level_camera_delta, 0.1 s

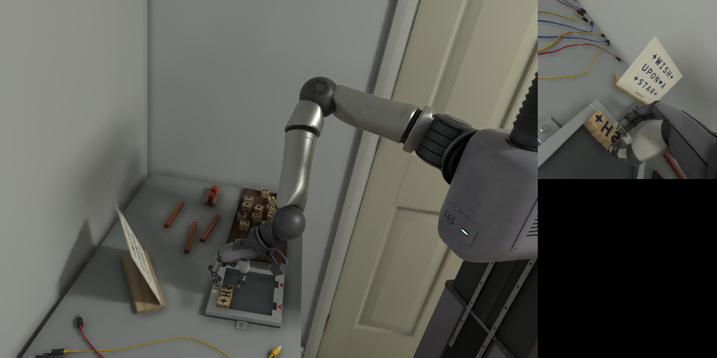R 1 652 704, -5 100 0, -99 -5 11, 29, tips 13 19 105, 20 60 106, 6 60 105, -8 35 51. Base. Camera 1495, 7 48 88, 99 -14 0

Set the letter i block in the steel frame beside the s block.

R503490509501514500501t500500500i500501500m500500500r500499504 B500500500
